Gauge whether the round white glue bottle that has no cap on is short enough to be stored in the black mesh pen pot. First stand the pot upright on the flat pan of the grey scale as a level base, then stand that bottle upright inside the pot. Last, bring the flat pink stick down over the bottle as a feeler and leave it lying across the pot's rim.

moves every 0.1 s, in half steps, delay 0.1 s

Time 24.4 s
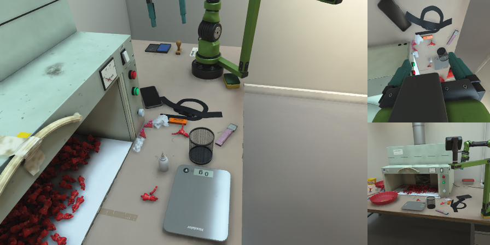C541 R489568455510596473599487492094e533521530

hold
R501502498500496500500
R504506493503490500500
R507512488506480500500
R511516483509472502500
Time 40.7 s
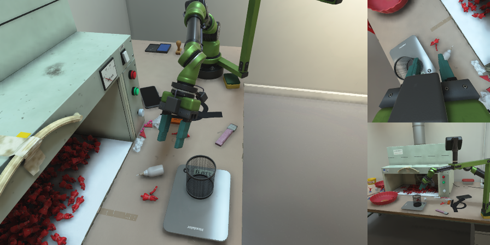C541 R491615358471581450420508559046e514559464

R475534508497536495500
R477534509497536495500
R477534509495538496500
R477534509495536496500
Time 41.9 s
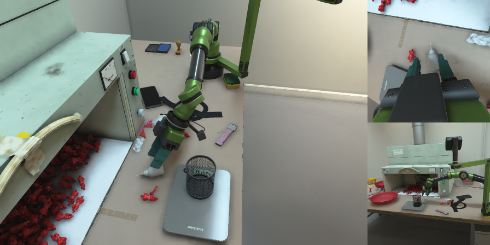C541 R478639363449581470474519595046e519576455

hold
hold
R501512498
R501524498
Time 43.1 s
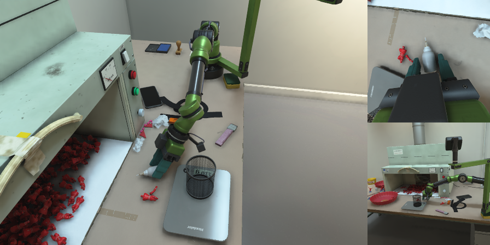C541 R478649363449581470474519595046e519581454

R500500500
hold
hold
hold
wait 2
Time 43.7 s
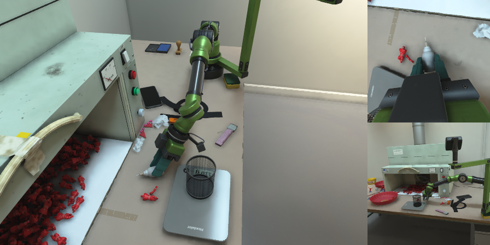C541 R478649363449581470474519595029e519581454

hold
R506484508502496501497
R513466516502488501497
R525448529502480501497
R533442541504472501497e495396546
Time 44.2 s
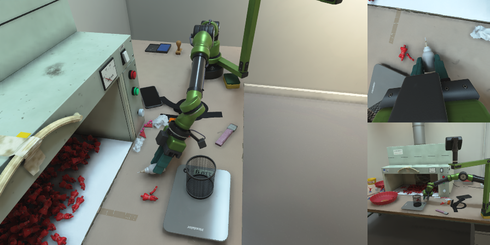C541 R480645365450580467468518593029e520570458

R542456549506466502497
R544478553506464502497
R547496556506464502497
R546502557507462504497
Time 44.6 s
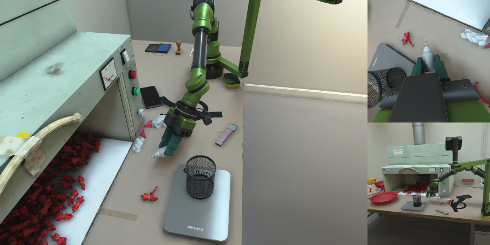C541 R489637375458581458446515583029e520551468

R546504557507462504497
R546502557506462502497
R547502556505464504497
R547502556503464505497
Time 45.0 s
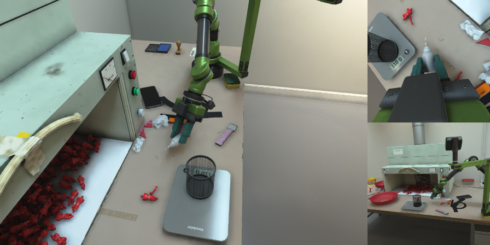C541 R499637388469582451424510565029e522541478

R547502556503464505497
R546502557505462504497
R546504557505462504497
R545504556503464505497
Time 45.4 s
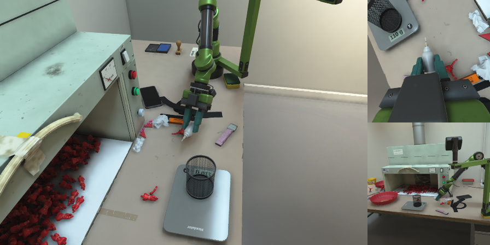C541 R509637400480582446409505542029e525534486

R539506546502470507497
R532508537502476504497e555490515
R528508534502478501497e544492513
R522514526502482501500e522498505
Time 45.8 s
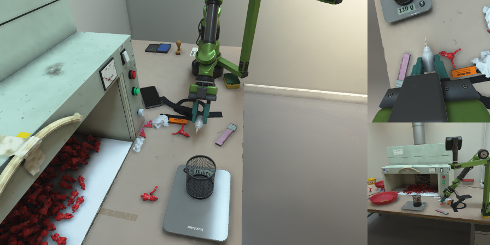C541 R516638409489582444402502521029e535531490

R514524517500490503500e505504491
R508532512500494503500e500510482
R507534511499494502500e501512480
R504532508500494500500
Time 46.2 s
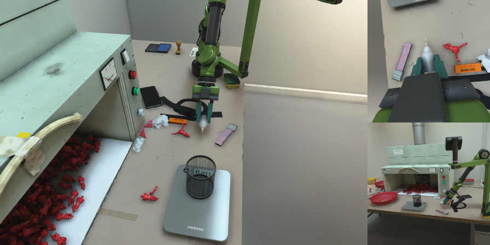C541 R520643413492582443401500513029e536533488

R502530504
R502524501
R502512501
hold
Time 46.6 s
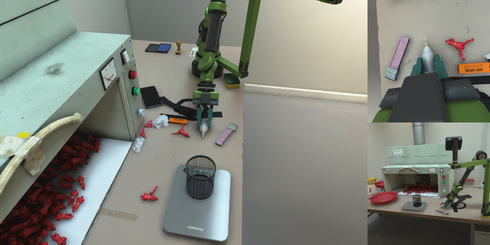C541 R520649414494582443401500511029e536535484

hold
R500500500500500500497
R500502500500500500516
hold
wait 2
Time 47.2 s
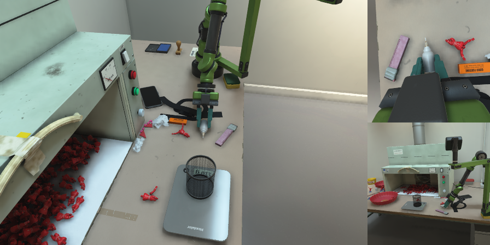C541 R520649414494582443401500511040e537535484

hold
hold
R501500498503500500500
R502500501508500499500
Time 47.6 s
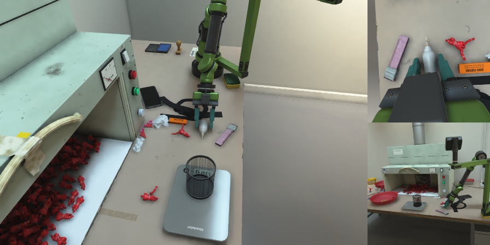C541 R520650414494583444401500511045e536535484

R500502500517500499500
R500504500525500498500
R499504502531500497500e418508499
R499502502534500497500e430516493
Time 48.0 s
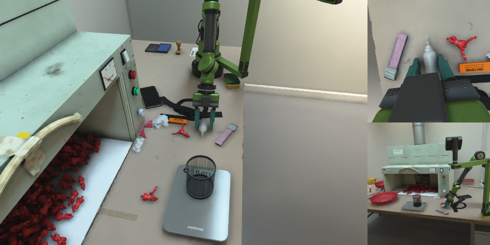C541 R520650414495591458401499512045e523536484

R502504501538498495500e446522483
R500504503538500495500e462528476
R502504504538500495500
R502502504538500495500
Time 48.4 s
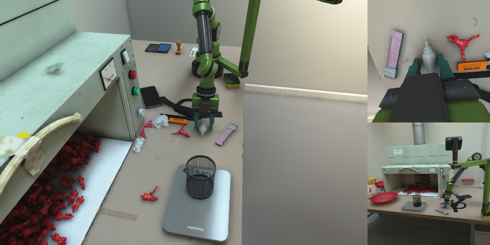C541 R520651414498599485401500511045e514541480

R500502503538500495500
R500500503537500497500
R500500503537500497500
R502500504537500497500
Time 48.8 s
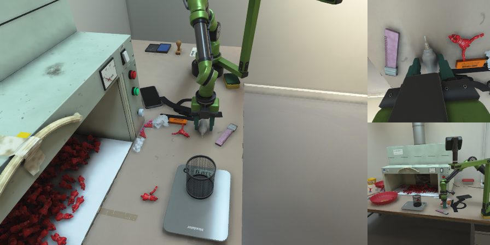C541 R520651415501599512401500511045e513549472

R499500504538500495500
R500498503538500495500
R500498503537502497500
R502500504537502497500
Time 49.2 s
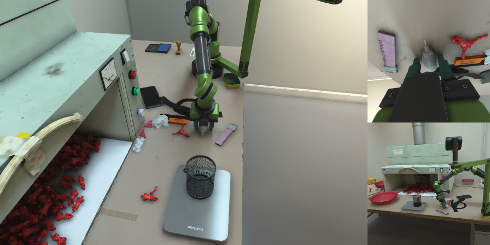C541 R520650415504592538401500511045e515562462

R502500504535500496500
R500500503535500496500
R500500503529500496500
R502500501523500498500
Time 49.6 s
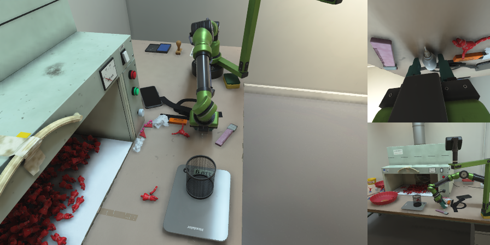C541 R520651416506580559401500511045e520578455

R502498501514500499500
hold
R500500500
hold
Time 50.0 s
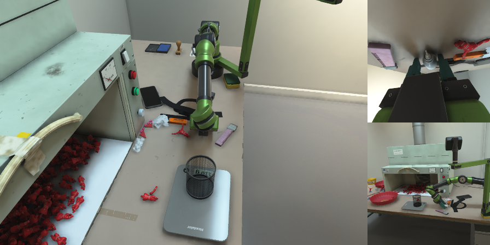C541 R520650416507576564401500511045e521584453

R500500500500500500497
R500500500500500500497
R500500500500500500497
hold
R500500500500500500497
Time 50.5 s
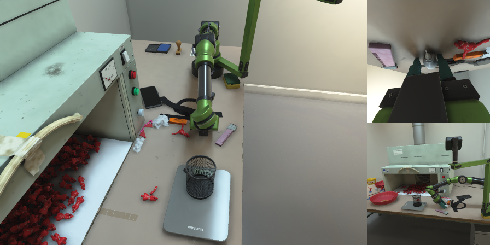C541 R520650416507576564401500511042e521584453

R500500500500500500497
R500500500500500500497
R500500500500500500497
R500500500500500500497
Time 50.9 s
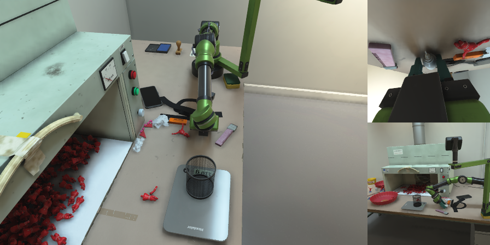C541 R520650416507576564401500511036e521584453

R500500500500500500497
R500500500500500500497
R500500500500500500497
R500500500500500500497
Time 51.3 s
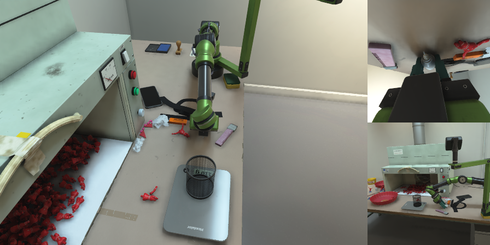C541 R520650416507576564401500511030e521584453

hold
R500500500500500500497
R500500500500500500497
R500500500500500500497
R500500500500500500497
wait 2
R500488497492502501500
R500478494486500501500
R498472487476500503500
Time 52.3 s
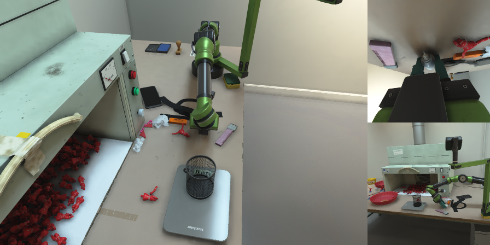C541 R520648415507580560401500511030e520579454

R497476482469500503500
R497486476463500503500
R498498475462500505500
R498502472462500505500
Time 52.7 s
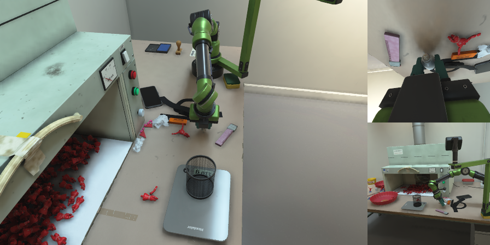C541 R520645411504592539401500511030e517564461

R495500472461500503500
R493500471461500503500
R493500471462500505500
R495500472462500505500
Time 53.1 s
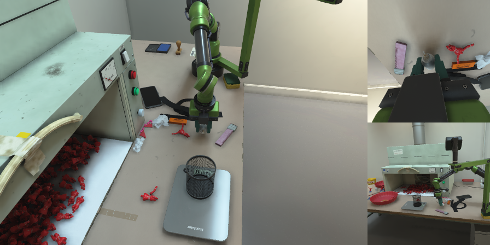C541 R519645405501599512401500511030e514554468

R495498472459500505500
R496496471459500505500
R495496472462500505500
R495496472462498505500
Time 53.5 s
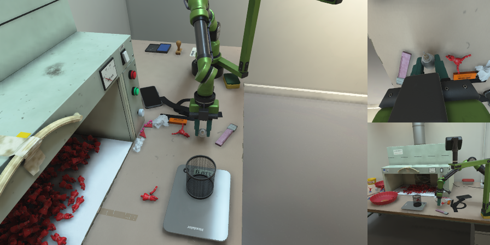C541 R518645399498599483401500512030e514546474

R493496471461498503500
R495496472461500503500
R495494472462500505500
R498494472461500506500
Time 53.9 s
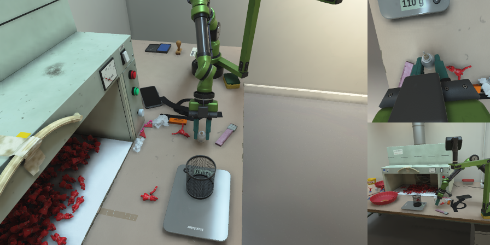C541 R517644393495590456401500511030e517542478

R496494473461500506500
R498494475461500503500
R498494475462500502500
R498500477466498503500e568520479
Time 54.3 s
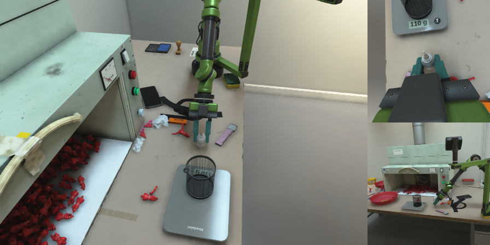C541 R516644388493574433401501511030e532542476

R495508481473500504500e536524478
R495520490485500503500e512522479
R498522496493500502500e501518483
R498516499
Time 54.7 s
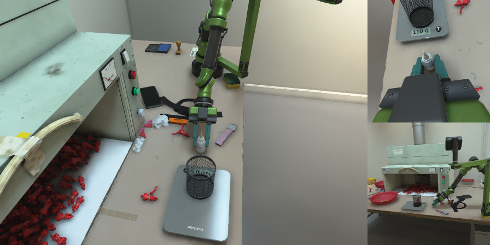C541 R515647385492564424401500511030e537546471

hold
R500500500
hold
R500500500500500500515
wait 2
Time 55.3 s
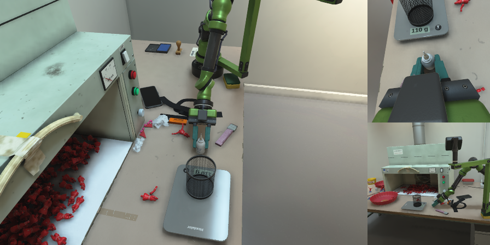C541 R515648385491564424401500511030e537547471

hold
hold
hold
R500496500
R500484500506500500500
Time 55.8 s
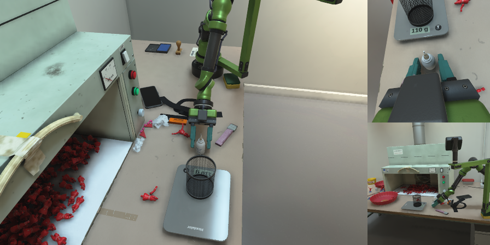C541 R515647385491564424401500511045e537547471

R500472500511500499500e471476522
R500466497517500499500
R501466496520500498500
R501468493521502497500
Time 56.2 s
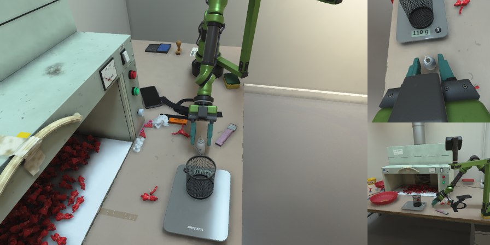C541 R515642385492571430401500511045e530542476

R499472492521502497497
R498476493517500499500
R500480494514500499497
R500488497
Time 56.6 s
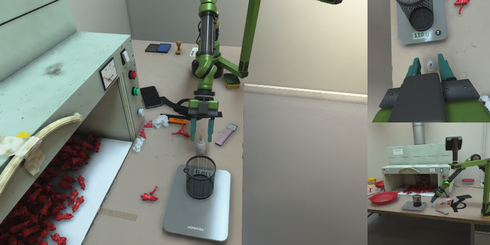C541 R515636383493580440401500512045e522541478

R500496500503500500497
R500502500500500500497
hold
R500500500500500500497
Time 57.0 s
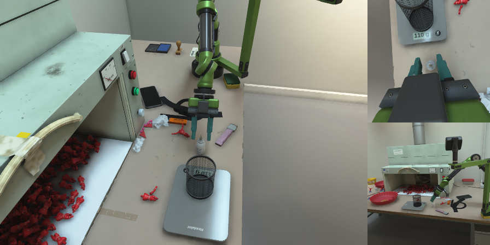C541 R515635383493581442401500512039e521541478

hold
R500500500500500500497
hold
R500500500500500500497
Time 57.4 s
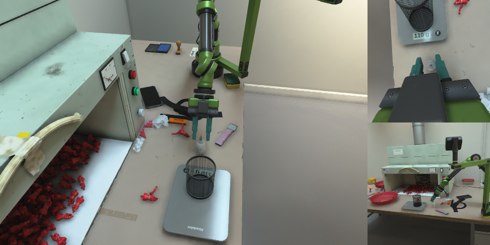C541 R515635383493581442401500512033e521541478

hold
R500500500500500500497
R500502503
R500502503500500500497
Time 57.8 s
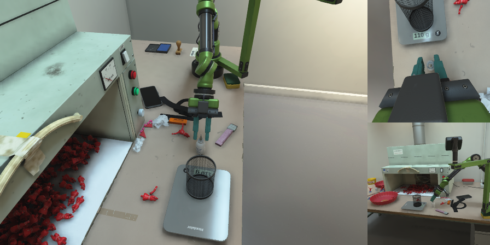C541 R515635383493581442401500512027e521541478

R500500503
R500500503500500500497
hold
R500500500500500500497
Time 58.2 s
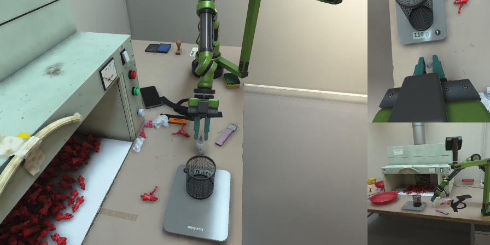C541 R515635384493581442401500512021e521540478

hold
R500500500500500500497
hold
R500500500500500500497
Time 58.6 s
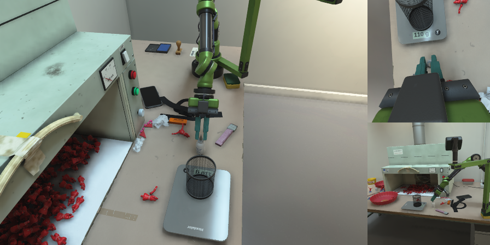C541 R515635384493581442401500512015e521540478

hold
R500500500500500500497
hold
R500500500500500500497
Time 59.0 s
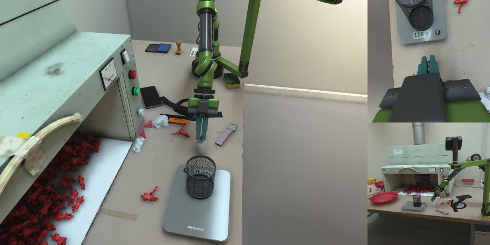C541 R515635384493581442401500512008e521540478

hold
hold
hold
R500482497
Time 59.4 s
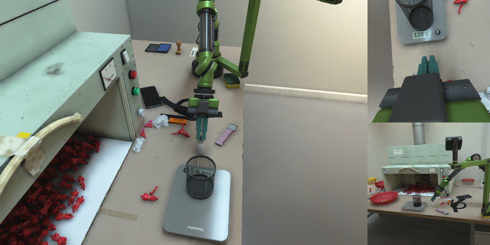C541 R515635384493581442401500512007e521540478

R499460492
R499432476
R497414461
R496404449
